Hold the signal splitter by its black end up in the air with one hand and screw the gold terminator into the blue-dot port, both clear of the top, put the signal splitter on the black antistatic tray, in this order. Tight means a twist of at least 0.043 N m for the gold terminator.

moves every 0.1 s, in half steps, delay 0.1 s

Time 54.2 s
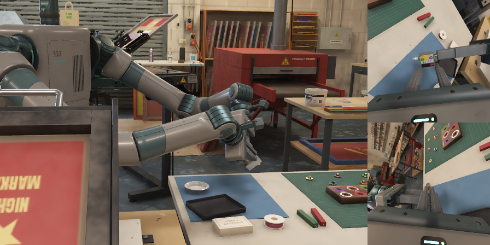C512 R555594563546555570484583446007e442572499 L549606569499579439454445430040e506578679

R496498501530538548500
R496498501531536546500
R496498501531536546500
R496498501531536546500
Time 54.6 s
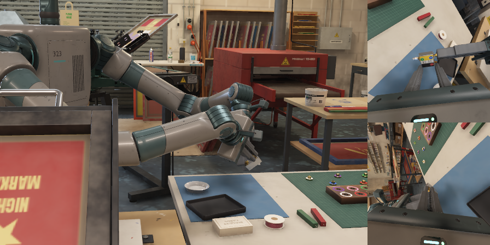C512 R555594563546555570452581468007e441572500 L549606569499579438454445430040e506578679

R496498501522528536500
hold
R497498502506506508500
hold
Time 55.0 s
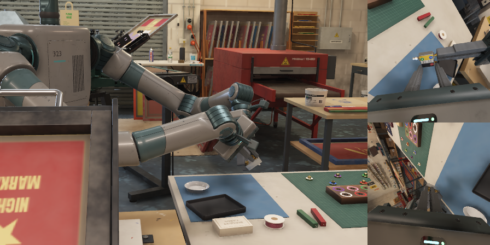C512 R555594563547555569434574486007e441572499 L549606569499579439454445430040e506578679

hold
R496496501500500500510
R496496501500500500507
hold
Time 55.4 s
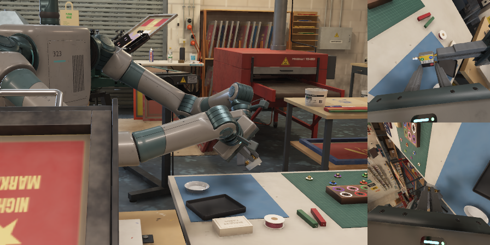C512 R555594563546555569433573487017e441572500 L549605569499579438454445430040e506578679

hold
hold
R491490487
R480478475500500500516
R457466461
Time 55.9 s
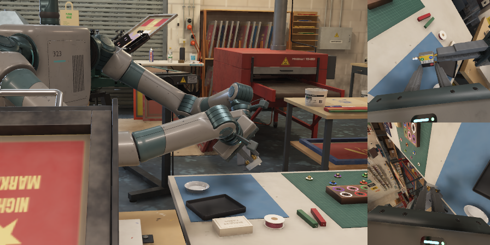C512 R555594563546555569433573487017e441572498 L549606569499579438454445430040e506578679

R432456459
R406460472 L488496489503494505500
R388468491 L476496475511488512500
R376478509e424528448 L463498455517478522500
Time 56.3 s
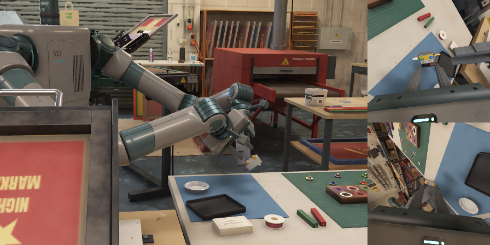C512 R544588557547555569433573487030e431573488 L549606568499579439456445429040e506578677

R373480516 L450500440524470532500
R373482519 L442500428529464539500
R374482517 L436498423531460542500
R384484518 L437498422534458542500
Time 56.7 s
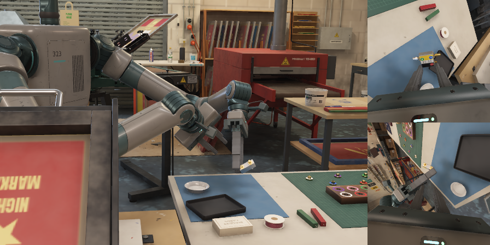C512 R523584559547555569433573487030e417577479 L541606558493586450479449416040e509576661

R396486517 L436498423534458542500
R416488516 L436498423532458544500
R436490512 L436500423532460544500
R460494508 L437502424531460542500
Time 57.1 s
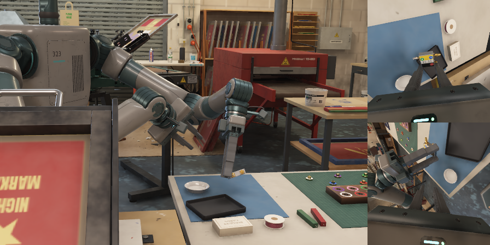C512 R507582562547555569433573487030e407578475 L530606545481591464512466407040e509571640

L439508428531460542500
L448522441529462539500
L462540458525468534500
L477548477518476524500
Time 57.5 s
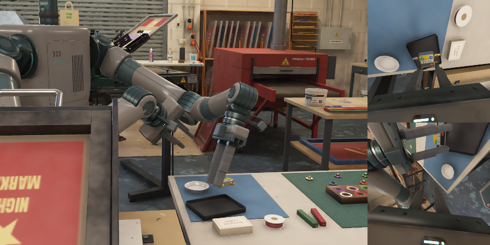C512 R503582562547555569433573487030e406578474 L521609533465590474539489409040e505567622

L489546491513482515500
L496532501506490508500
L499516503503494505500
L499504503
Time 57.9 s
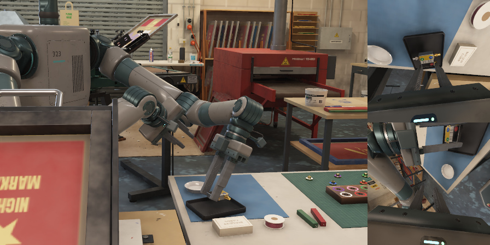C512 R503582562546555570433573487030e406578474 L519616531459588477548500412040e502568618

hold
hold
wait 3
R500498507 L499496506
L500496507
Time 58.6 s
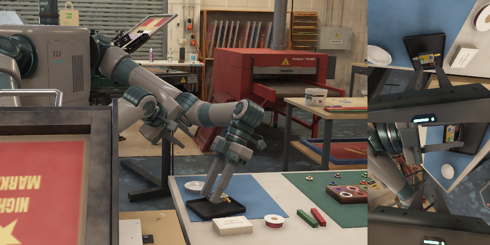C512 R503582562546555570433573487030e406578474 L519616530458588478549501413040e502568618

hold
hold
R499498503
hold
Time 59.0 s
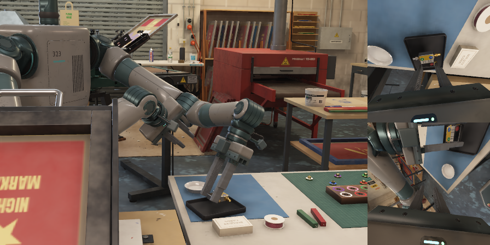C512 R504582563546555570433573487030e406579474 L519616531458588478549501413040e502568618

hold
L498510501
L497520499
L496528501
L497526502499500498500
L498520501
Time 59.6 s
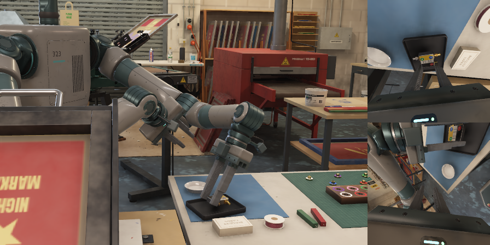C512 R504582563546555570433573487030e407579474 L519620531458588478549501413040e501569618

L499514503
L499508503
hold
hold
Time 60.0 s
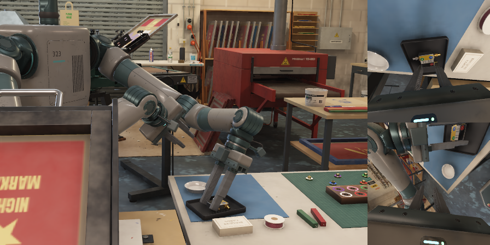C512 R504582563546555570433573487030e407579474 L519623531459588477549500413040e501570618

hold
hold
L497498502500500500510
L497498502500500500509
hold
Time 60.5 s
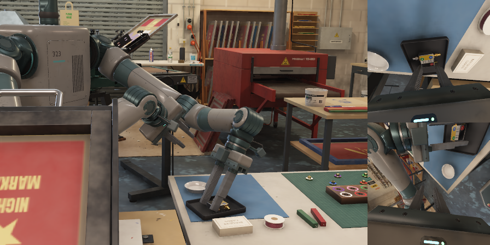C512 R504582563546555570433573487030e406579474 L519623531459588477549501413049e501570618

hold
L499494503
L501478504
L504456507
L512428511
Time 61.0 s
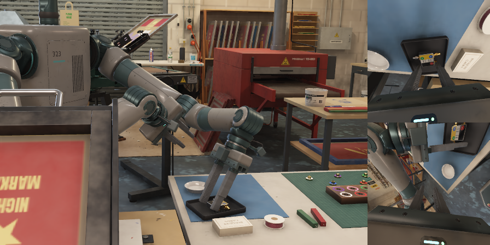C512 R504582563546555570433573487030e406579474 L519620531459588477549501413049e502569618

L520408515498500501521
L527402518
L527410518
L522426514500502500500
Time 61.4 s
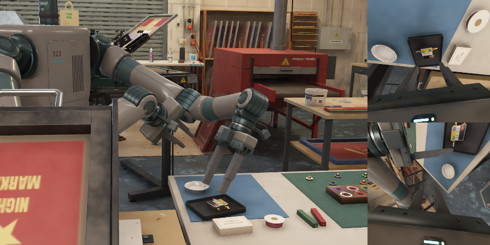C512 R504582563546555570433573487030e406579474 L523605533458588477549500413070e506563619

L516446513
L508466509
hold
hold
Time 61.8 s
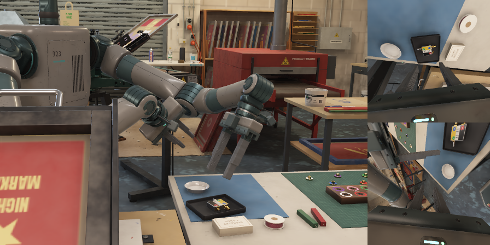C512 R504582563546555570433573487030e406579474 L525598534458588477548500412070e507558619

hold
hold
hold
hold
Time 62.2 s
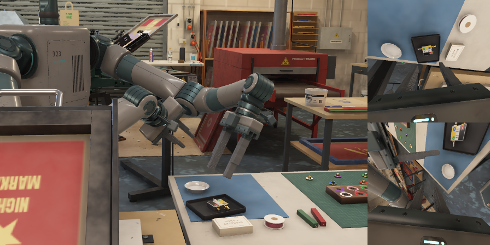C512 R504582563546555570433573487030e406579474 L526598534458588477548500412070e507558619

hold
hold
hold
hold
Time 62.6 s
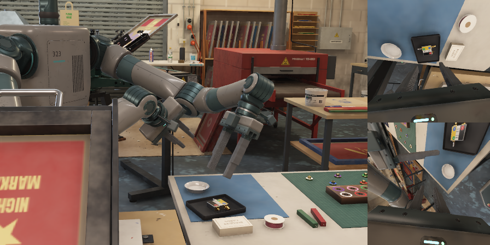C512 R504582563546555570433573487030e406579474 L526598534458588477548500412070e507558619

done
